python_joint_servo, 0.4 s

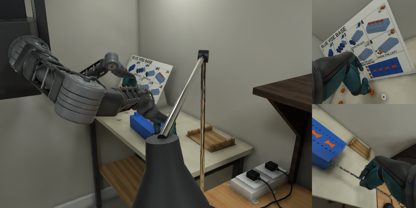R joints 55 79 -79 125 32 -61 65, 469 -345 74, 0 -12 -99, 100 -7 1, 1, tips 15 38 124, 24 54 126, 6 55 125, -10 43 56. L joints 22 21 -30 115 -7 -102 56, 537 198 120, 7 4 -100, -86 -50 -9, 14, tips 18 -27 106, 17 -68 107, 6 -43 75, -10 -40 66. Torso joints 428. Base. Camera -1 -1218 595, 42 84 -34, 90 -44 0
right.servo_j([0.958, 1.374, -1.384, 2.183, 0.558, -1.058, 1.143])
right.gripper.move(0.001)
right.move_thumb(0.015, 0.038, 0.124)
right.move_index(0.024, 0.054, 0.126)
right.move_middle(0.006, 0.055, 0.125)
right.move_ring(-0.010, 0.043, 0.056)
left.servo_j([0.385, 0.359, -0.522, 2.014, -0.129, -1.785, 0.985])
left.gripper.move(0.014)
left.move_thumb(0.018, -0.027, 0.106)
left.move_index(0.017, -0.068, 0.107)
left.move_middle(0.006, -0.043, 0.075)
left.move_ring(-0.010, -0.040, 0.066)
torso.move(0.428)
base.move(0.000, 0.000, 0.000)

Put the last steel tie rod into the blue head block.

right.servo_j([0.937, 1.385, -1.388, 2.101, 0.652, -0.852, 1.066])
right.gripper.move(0.000)
right.move_thumb(0.016, 0.050, 0.121)
right.move_index(0.023, 0.049, 0.124)
right.move_middle(0.006, 0.050, 0.123)
left.move_thumb(0.018, -0.026, 0.106)
left.move_middle(0.006, -0.043, 0.074)
